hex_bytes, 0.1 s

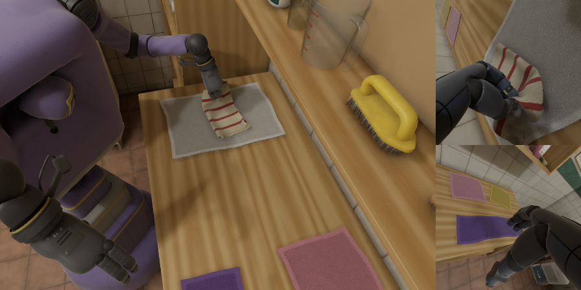R -188 485 140, 0 100 0, 86 0 -51, 83, tips 17 -11 104, 26 92 107, 7 92 107. L -13 739 815, 23 87 43, -32 -35 88, 0, tips 16 -31 105, 26 -44 106, 7 -44 106. Camera 821, 0 80 61, 100 0 0

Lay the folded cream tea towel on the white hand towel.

80080080080080080000080080080080080080080080080083581889C7D080A81EFFF800800800800800800800800800
